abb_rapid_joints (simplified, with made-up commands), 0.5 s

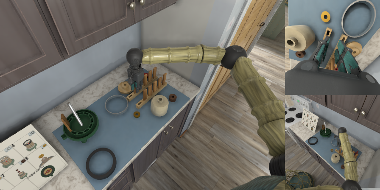R joints 91 48 89 94 90 90 -49, 805 -273 181, 0 -1 -100, 100 8 0, 26. Torso joints 758. Base. Camera 336 187 923, 42 -46 -78, -74 -68 0
MoveAbsJ [91.1,48.4,88.6,94.0,90.2,89.8,-49.1], v10, fine, tool0;
g_MoveTo 26.0;
Set_torso [758.0];
Set_base [0.0,0.0,0.0];

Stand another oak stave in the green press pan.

MoveAbsJ [90.6,54.4,88.7,97.7,89.9,90.1,-45.4], v150, fine, tool0;
Set_base [0.2,0.0,0.0];
